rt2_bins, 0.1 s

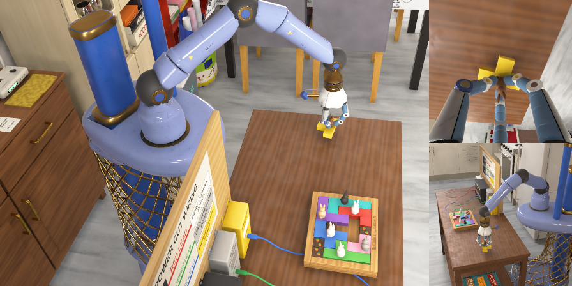R 429 410 59, 0 0 -100, 0 100 0, 13, tips 0 -14 145, 13 8 145, -13 7 145. Base. Camera 978 -703 1122, -52 52 -68, 77 63 -11

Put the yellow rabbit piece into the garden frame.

0 128 129 132 128 128 128 209 128 128 128 128 128 128 128 128 128 128 128 128
